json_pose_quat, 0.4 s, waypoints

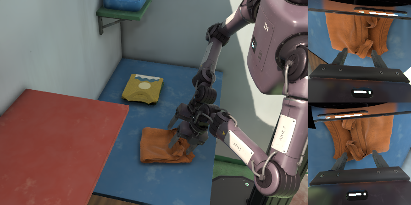R 360 -51 58, 44 0 -90, 90 1 44, 72. L 361 54 58, 44 0 -90, -90 0 -44, 68. Base. Camera 475 901 987, -1 -77 -64, -100 -1 2
{"right": {"position": [0.360, -0.051, 0.058], "rotation": [0.160, 0.686, 0.691, 0.162], "gripper": 0.072}, "left": {"position": [0.361, 0.054, 0.058], "rotation": [0.161, -0.687, 0.690, -0.161], "gripper": 0.068}, "base": [0.000, 0.000, 0.000]}

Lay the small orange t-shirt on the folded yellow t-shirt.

{"right": {"position": [0.370, -0.054, 0.061], "rotation": [0.060, 0.703, 0.706, 0.061]}, "left": {"position": [0.369, 0.057, 0.060], "rotation": [0.061, -0.704, 0.705, -0.061], "gripper": 0.072}}
